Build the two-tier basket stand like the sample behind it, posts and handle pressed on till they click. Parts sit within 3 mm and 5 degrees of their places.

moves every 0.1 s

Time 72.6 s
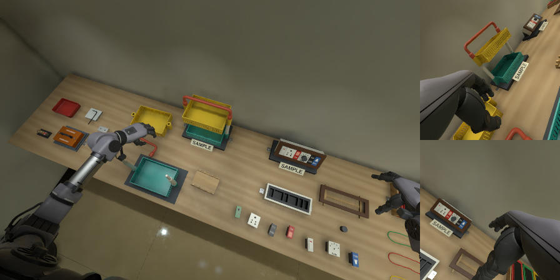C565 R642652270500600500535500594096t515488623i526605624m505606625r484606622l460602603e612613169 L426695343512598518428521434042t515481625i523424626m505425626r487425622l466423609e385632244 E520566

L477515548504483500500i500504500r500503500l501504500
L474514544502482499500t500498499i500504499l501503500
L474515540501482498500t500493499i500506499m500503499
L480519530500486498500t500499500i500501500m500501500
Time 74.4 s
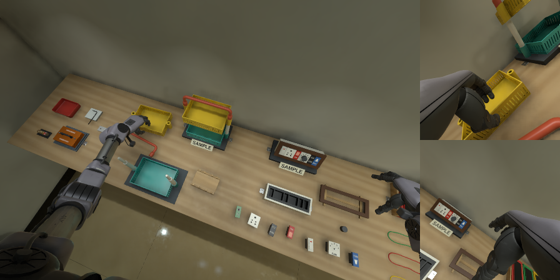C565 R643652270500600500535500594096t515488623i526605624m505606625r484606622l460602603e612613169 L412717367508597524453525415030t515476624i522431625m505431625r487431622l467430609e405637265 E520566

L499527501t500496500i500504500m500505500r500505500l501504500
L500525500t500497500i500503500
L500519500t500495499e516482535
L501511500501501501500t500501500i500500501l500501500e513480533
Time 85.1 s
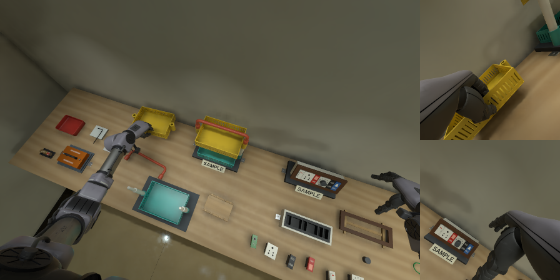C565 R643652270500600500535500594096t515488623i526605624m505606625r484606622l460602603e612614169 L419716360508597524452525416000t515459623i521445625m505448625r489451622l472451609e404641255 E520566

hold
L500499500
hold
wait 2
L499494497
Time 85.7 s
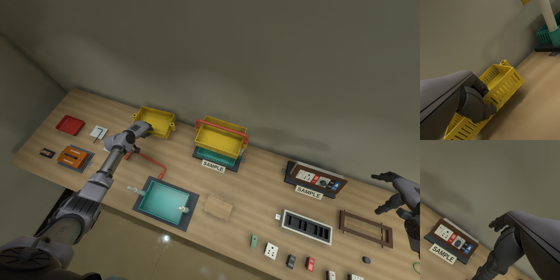C565 R642652270500600500535500594096t515488623i526605624m505606625r484606622l460602603e612614169 L420715360509597524452525416000t515459623i521445625m505448625r489451622l472451609e404641255 E520566

L497487493501500500500
L497477487
L498469482502500500500
L500461479
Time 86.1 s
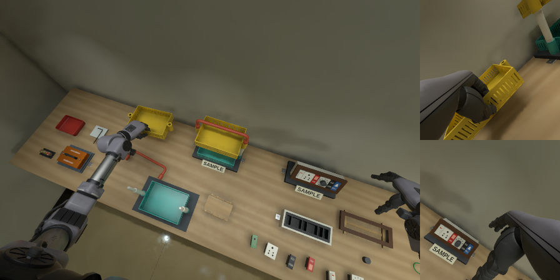C565 R642652270500600500535500594096t515488623i526605624m505606625r484606622l460602603e612614169 L418705354508596526452527417000t515459623i521445625m505448625r489451622l472451609e397640247 E520566

L502456478502499499500
L504451480501499498500
L504453482501499497500
L505453486501499497500
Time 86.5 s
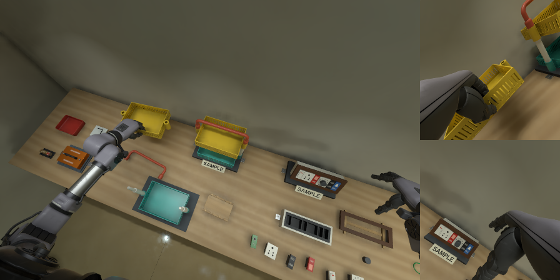C565 R643652270500600500535500594096t515488623i526605624m505606625r484606622l460602603e612614169 L420685345510596528454529416000t515459623i521445625m505448625r489451622l472451609e383632237 E520566

L505454487500499497500
L507456490499499498500t503476489r500504498l499502499
L508458491499500498500
L510461492499501499500
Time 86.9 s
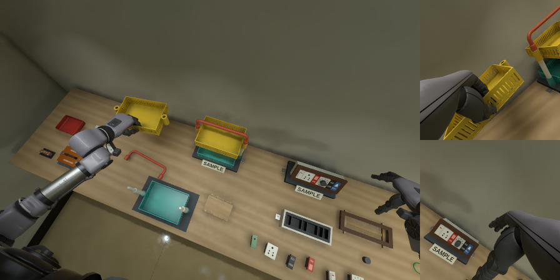C565 R643652270500600500535500594096t515488623i526605624m505606625r484606622l460602603e612614169 L423667341512596526455529416000t515459624i521445625m505448625r489451621l472452609e368616237 E520566

L509466494499501501500i499518492l499500500
L509473497499502502500
L508479498499502502500
L506486499500502502500
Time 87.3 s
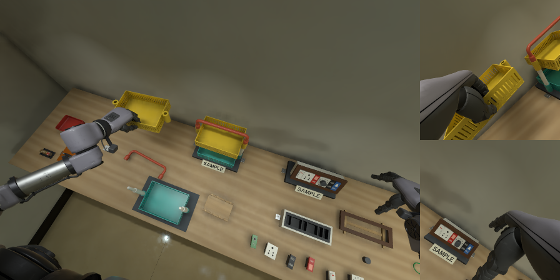C565 R642652270500600500535500594096t515488623i526605624m505606625r484606622l460602603e612614169 L426656339509596525452526416000t515459624i521445625m505448625r489451621l472451609e360598245 E520566

L504492499500502502500
L503496499
hold
Lt502476489l499501500
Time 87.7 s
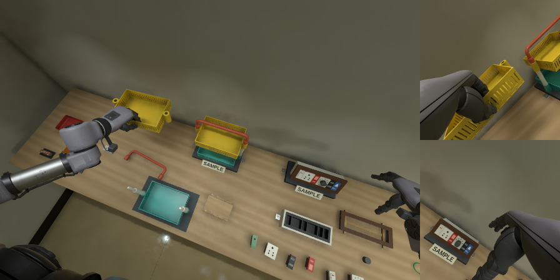C565 R642652270500600500535500594096t515488623i526605624m505606625r484606622l460602603e612614169 L427655339508597524450525417000t515459624i521445625m505448625r489451621l472451609e358592248 E520566

Ll499501500
Ll499501500 B499499500
Ll499501500 B495497500
Ll499501500 B486492500
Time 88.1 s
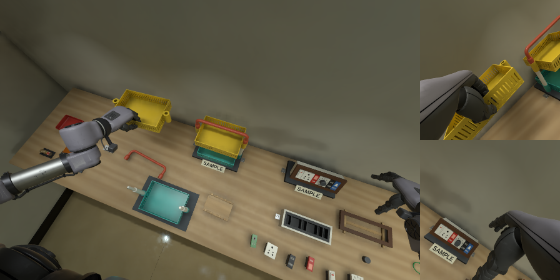C565 R642652271500600500535500594096t515488623i526605624m505606625r484606622l460602603e612614170 L427655339509597524450525417000t515459624i521445625m505448625r489451621l472451609e358593249 E520566

Ll499502499 B475486500
Ll499502499 B465480500
Ll499501500 B457476500
Ll498500500 B450472500
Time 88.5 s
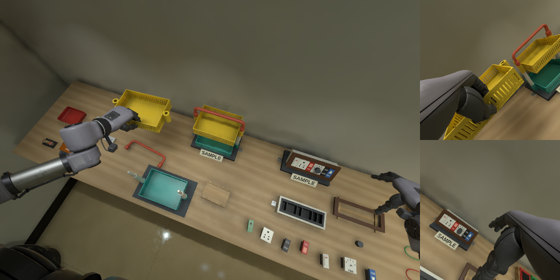C565 R642652271500600500535500594096t515488623i526605624m505606625r484606622l460602603e612614169 L427655339508597524450525417000t515459624i521445625m505448625r489451621l472451609e358592248 E520566

Ll498500500 B445469500
Ll499501500 B442468500
Ll499501500 B440467500
Ll499501500 B441467500
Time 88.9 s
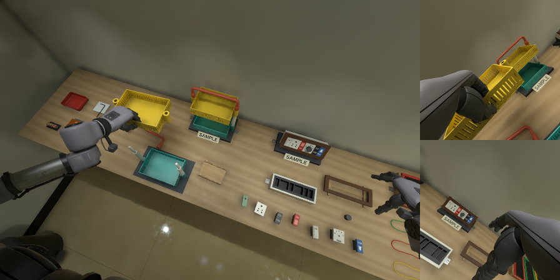C565 R642652270500600500535500594096t515488623i526605624m505606625r484606622l460602603e611614173 L427655339508597524450525417000t515459624i521445625m505448625r489451621l472451609e358592252 E520566

Ll499502499 B445469500
Ll499502499 B450472499
Ll498501500 B457476499
Ll498500500 B464480500
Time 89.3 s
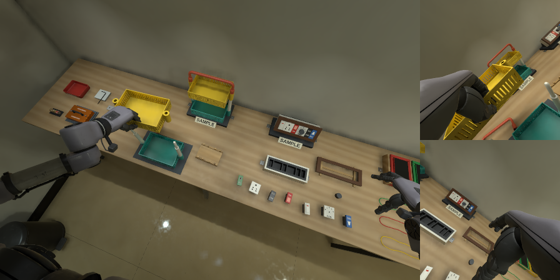C565 R643652270500600500535500594096t515488623i526605624m505606625r484606622l460602603e611613171 L427655339508597524450525417000t515459624i521445625m505448625r489451621l472451609e358592251 E520566

Ll498500500 B474485500
Ll498501500 B484491500
Ll498501500
Ll498501500
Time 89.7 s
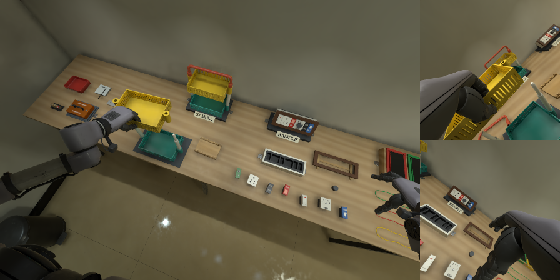C565 R643652270500600500535500594096t515488623i526605624m505606625r484606622l460602603e612613169 L427655339509597524450525417000t515459624i521445625m505448625r489451621l472451609e358592248 E520566

Ll498501500
Ll498501500
Ll498501500
Ll498502499
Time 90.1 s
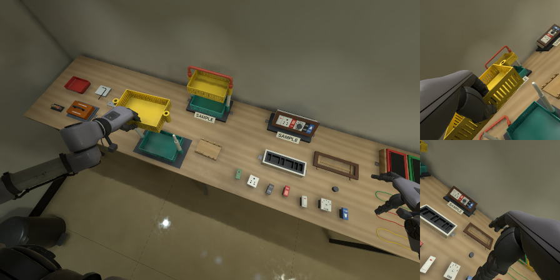C565 R642652270500600500535500594096t515488623i526605624m505606625r484606622l460602603e612614169 L427655339508597524450525417000t515459624i521445625m505448625r489451621l472451609e358592248 E520566

Ll498502499
Ll498501500
Ll498500500
Lt501477489l498500500
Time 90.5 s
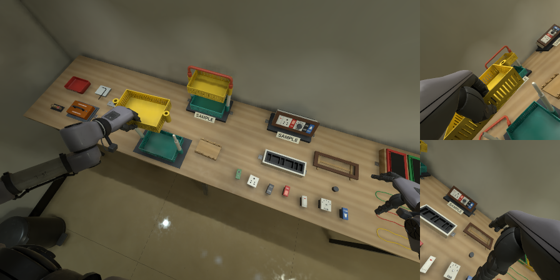C565 R642652270500600500535500594096t515488623i526605624m505606625r484606622l460602603e612614169 L427655339508597524450525417000t515459624i521445625m505448625r489451621l472451609e358592248 E520566

Ll498501500
L501501496l498500500
L504504491500501500500l498501500
L506509485501502498500l498501500
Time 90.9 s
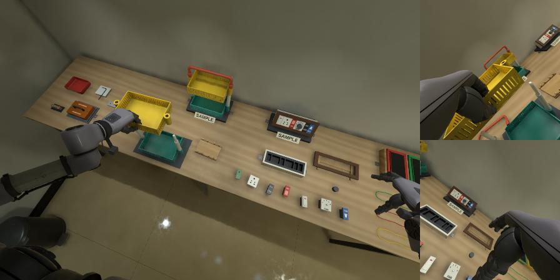C565 R642652270500600500535500594096t515488623i526605624m505606625r484606622l460602603e612614169 L428656336509597524450525417000t515459624i521445625m505449625r489451621l471450609e358592248 E520566

L507515480503502496500
L505515481504503497500
L502511487504504500500
L499511495503503502500l500502499
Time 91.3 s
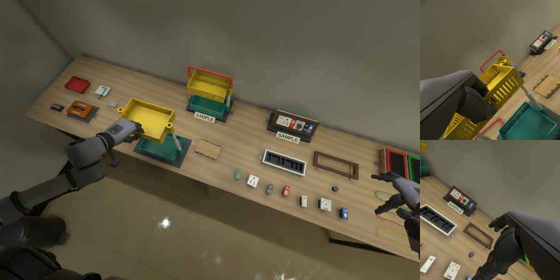C565 R642652270500600500535500594096t515488623i526605624m505606625r484606622l460602603e612614169 L430661330512595529446531421000t515459624i521446625m505449625r489451621l471451609e360600238 E520566

L499515499
L502516499
L501513500t502476490l499500500
L500508500
